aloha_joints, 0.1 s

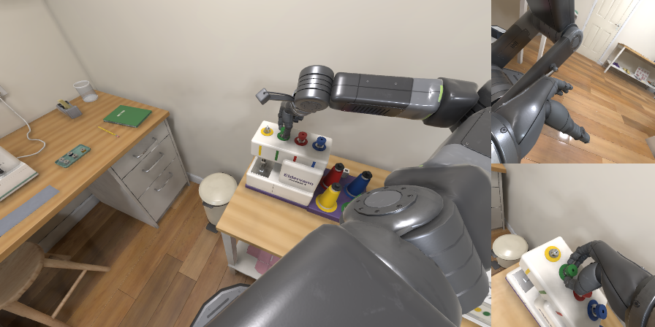R joints 40 95 -40 130 56 -78 78, 362 -438 1021, -1 -1 -100, 80 -60 0, 26, tips 15 27 124, 24 67 126, 5 68 125, -10 43 56, -22 42 51. L joints -2 18 -26 31 41 -94 -107, -82 334 539, -77 44 -47, 51 86 -3, 96, tips 15 12 123, 21 -106 124, 4 -106 125, -13 -107 122, -28 -104 102. Torso joints 331. Base. Head -37 49. Camera 60 -49 1419, 51 -40 -76, -61 -80 1
[-0.036, 0.306, -0.462, 0.545, 0.714, -1.637, -1.862, 1.00, 0.015, 0.012, 0.123, 0.021, -0.106, 0.124, 0.004, -0.106, 0.125, -0.013, -0.107, 0.122, -0.028, -0.104, 0.102, 0.692, 1.651, -0.691, 2.266, 0.979, -1.370, 1.367, 0.27, 0.015, 0.027, 0.124, 0.024, 0.067, 0.126, 0.005, 0.068, 0.125, -0.010, 0.043, 0.056, -0.022, 0.042, 0.051, 0.331, 0.000, 0.000, 0.000, -0.650, 0.851]

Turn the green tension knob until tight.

[-0.040, 0.310, -0.461, 0.557, 0.715, -1.643, -1.858, 1.00, 0.015, 0.012, 0.123, 0.021, -0.106, 0.124, 0.004, -0.106, 0.125, -0.013, -0.107, 0.122, -0.028, -0.104, 0.102, 0.695, 1.833, -0.789, 2.200, 1.220, -0.891, 0.829, 0.34, 0.016, 0.023, 0.124, 0.024, 0.070, 0.126, 0.006, 0.070, 0.125, -0.010, 0.040, 0.061, -0.021, 0.039, 0.055, 0.330, 0.000, 0.000, 0.001, -0.650, 0.851]
